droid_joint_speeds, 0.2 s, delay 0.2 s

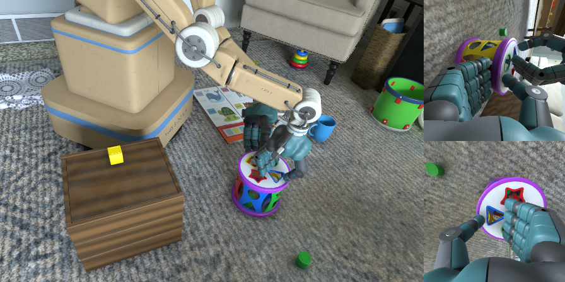R joints 69 11 33 13 -78 -153, 721 -186 200, -3 2 -100, -95 32 4, 44, tips 0 -36 181, 43 33 183, 14 33 183, -14 33 183, -43 33 183. L joints 45 -1 44 71 -47 80, 641 -79 165, 33 -80 -51, 19 -47 86, 26, tips 0 32 180, 43 -20 183, 14 -20 183, -14 -20 183, -43 -20 183. Torso joints 59. Camera 683 -884 882, -21 71 -67, 92 37 10

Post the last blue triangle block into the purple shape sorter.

[-0.65, -0.14, 1.31, -0.24, -0.46, 0.11, 0.76, 0.000, 0.009, 0.000, 0.000, -0.005, 0.000, 0.000, -0.005, 0.000, 0.000, -0.005, 0.000, 0.000, -0.005, 0.000, -0.33, 0.10, 0.70, -0.19, -0.28, 0.38, 0.67, 0.000, 0.043, 0.000, 0.000, -0.072, 0.000, 0.000, -0.072, 0.000, 0.000, -0.072, 0.000, 0.000, -0.072, 0.000, 0.000]
